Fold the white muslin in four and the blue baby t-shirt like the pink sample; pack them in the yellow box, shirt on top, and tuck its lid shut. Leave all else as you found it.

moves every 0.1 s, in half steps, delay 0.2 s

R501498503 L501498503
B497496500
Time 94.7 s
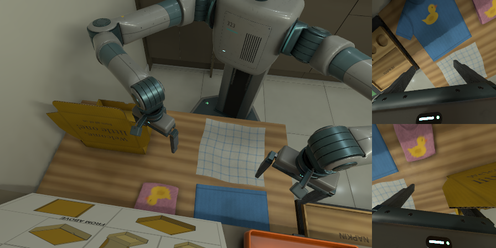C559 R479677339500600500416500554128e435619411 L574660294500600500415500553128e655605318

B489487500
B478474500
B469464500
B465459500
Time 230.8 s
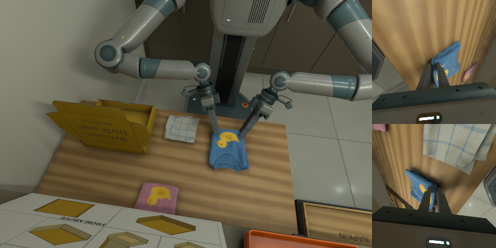C559 R537703365529579446511553584018e434638407 L563703361458579456489448415018e671629371

R489466528505500498500 L519464522505500498500
R485460526507500499500 L520462521505500498500
R482462524506498501505 L521462519505500498505
R479464518506490506500 L518466513509498496500
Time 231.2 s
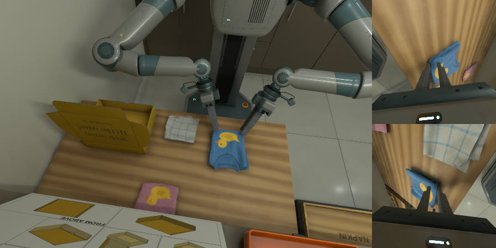C559 R536700367529580448511552585022e433635407 L565699364458581458489450414022e673627372

R474468513507482513503 L517468507513496493503
R467470509506476517500 L513470505515496490500e486446485
R465470510505472519503 L511472504516494488504
R460470510505472519500 L510474503517494486500
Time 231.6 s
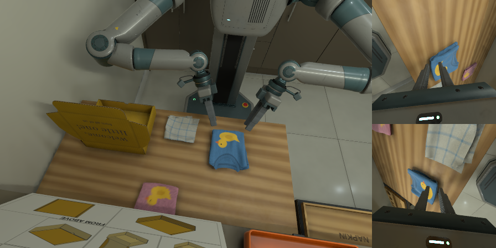C559 R533694370529583452506549587030e429629408 L568694366460583461489454412030e675621372

R456472509505472519503e476424510 L510474503517494486503
R456474509507472520500e479426509 L508476502516496488500
R454478508507472520504 L508478502516494488503
R454482508507472520500 L508482502516494488500
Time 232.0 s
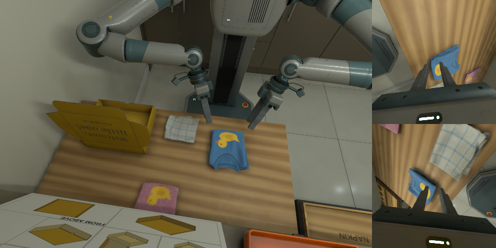C559 R526689372527587460485545588036e424615410 L570689366468590469489464407037e672611368

R454488508505470519500 L505484503514494487500
R452494507505466519500 L503486502511496488500
R452498507505462516500 L501488503510498490500
R449502506506458515500 L499490502508500491500
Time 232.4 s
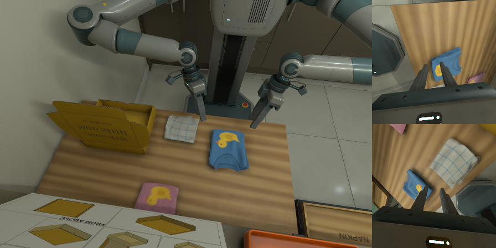C559 R519686373523591466468540586040e422608412 L571687366474593475490472405040e670606367

R447506505507458513500 L497492501507500492500
R445510504507456513500 L496494503507500492500
R443512503507456513503 L497494501507500492503
R442514502507456513500e487478523 L497494501507500492500
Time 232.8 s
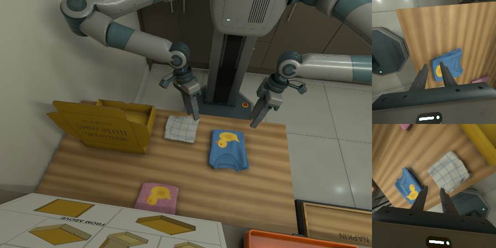C559 R511687374522594474446534577040e418603417 L571685366480596480489477403040e666603365

R442516502506456515500e491480516 L496494500507500492500
R444516501506456515500 L496494500507500492500
R445516499506456515500 L496494500507500492500
R448516498507456513500 L496496500507500492500
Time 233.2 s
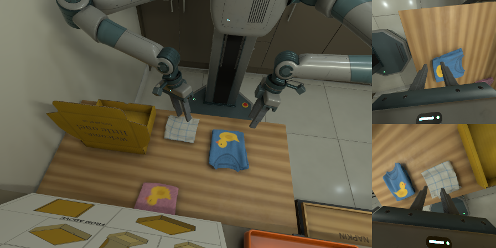C559 R500690374520597484424526560043e414599423 L570684366484597484488482402043e662600363

R452516500507456513500 L496496500507500492500
R456514501506456515500 L496496500507500492500
R461512501506456515500 L498496499507500492503
R468510500506456515500 L499496502507500492500e476488493
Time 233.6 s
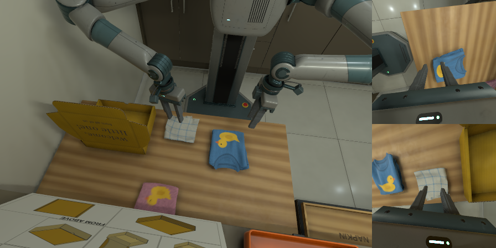C559 R491693373516598492410518540043e414598424 L569684365489599488487486402043e658599362

R475508500505460512500e514492480 L497496501506500494500
R484504500504470509500e514488480 L499496502
Re507490488
L503498502501500498500
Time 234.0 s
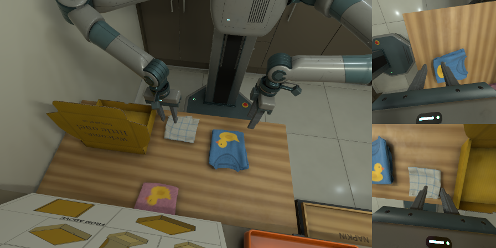C559 R486695373511599498402511517043e415597421 L568683365493599491487491401046e655597361

hold
hold
hold
hold
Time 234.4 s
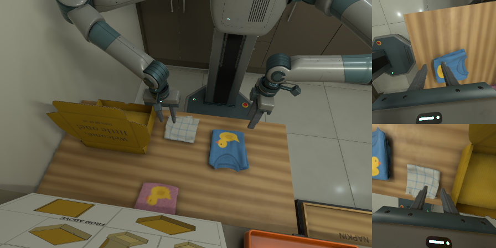C559 R485695373509600499401509513043e416596421 L569683365494600492487491401046e655596361

hold
R501500503 L490506501498500499497
R501504503500502500500 L478514499498498499500
R499508502500504500500 L464522498499498497500
R497510501 L455526498499498497500
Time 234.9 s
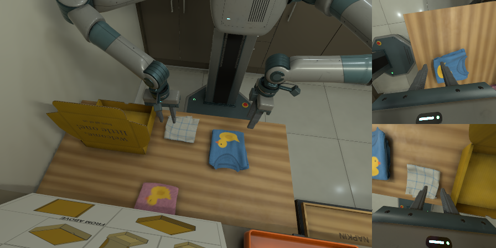C559 R485695373509600499401509513043e416596421 L568684365494600492487491401043e654597361

R496512503499504502500 L451530498499498497500
R496512503499504502497 L448534498499498497500
R498514503500504500500 L451534498499498497497
R499514502500504500500 L454534497
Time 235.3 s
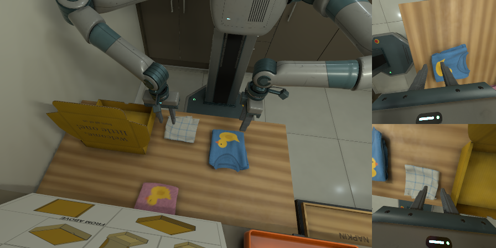C559 R484697373508600499402508515040e415597421 L559689365496600492488492401043e643601358

R499516502500504500500 L462534499499500497500
R500516500500504500500 L471534498
R502516501 L482534499498498499500
R503516502 L489534499
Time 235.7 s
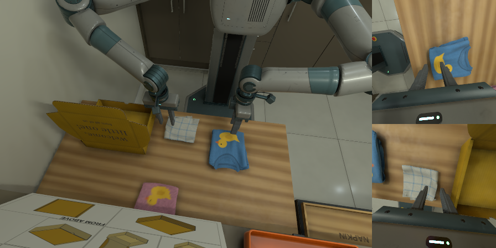C559 R484700373509600499402509518040e415599421 L552695364498600492488492401040e634605357

R503520502 L494534499
R503522502 L497534498e488516500
R503522502 L498534499e490520501
R503520502 L499530497
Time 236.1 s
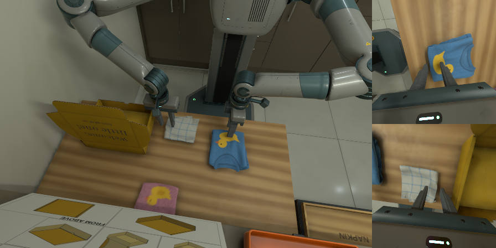C559 R484704373509600499402509518040e416601420 L551701363499600491489491401040e632609357

R503518502 L500526500
R503516502 L500520500
hold
hold
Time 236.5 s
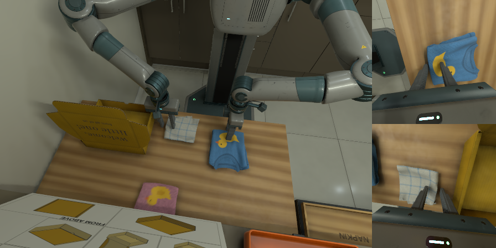C559 R484707373509600499402509518040e417603419 L550706363499600491489491401040e631612358

L502500501
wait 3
R502498501 L502500501
R502502501 L501504503
R502504501 L503506504
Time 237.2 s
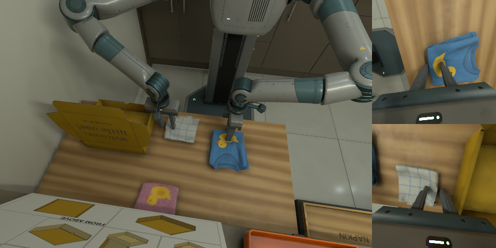C559 R484708373509600499402509518040e417603419 L550707363498600491489491401040e631612358

R502506501
R503504502 L503500504
R503504502
R503502502499500502493 L502500501500500500490
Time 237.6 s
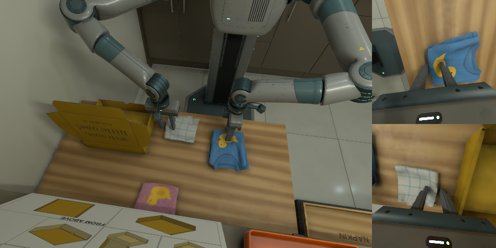C559 R484709373509600499402509518040e417604419 L550708363498600491489491401040e631613358

R503502502 L501500498500500500490
R506500501500500500488 L502502497500500500495
R509500500 L500502496
R511500501500500500490 L500500496500500500492
